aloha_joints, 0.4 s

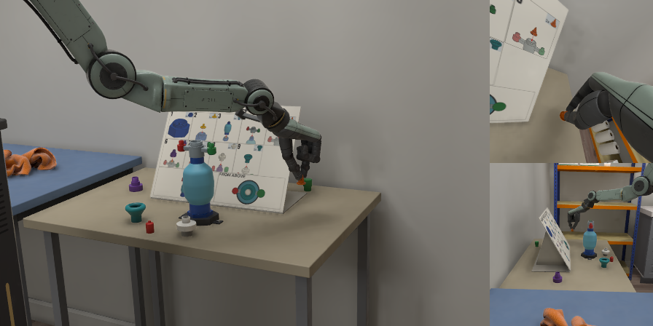R joints 47 25 59 15 -43 -23, 582 -453 889, 9 -5 -99, 85 -52 10, 0, tips 20 48 148, 22 66 150, 8 54 76, -14 51 68. Torso joints 822. Base. Camera -890 -992 1328, 87 42 -25, 42 -91 -4
[0.817, 0.429, 1.025, 0.267, -0.742, -0.398, 0.00, 0.020, 0.048, 0.148, 0.022, 0.066, 0.150, 0.008, 0.054, 0.076, -0.014, 0.051, 0.068, 0.822, 0.000, 0.000, 0.000]

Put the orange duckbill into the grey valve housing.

[0.714, 0.249, 1.425, 0.008, -0.932, -0.014, 0.00, 0.021, 0.057, 0.145, 0.023, 0.057, 0.147, 0.008, 0.053, 0.076, -0.014, 0.050, 0.068, 0.822, 0.000, 0.000, 0.000]
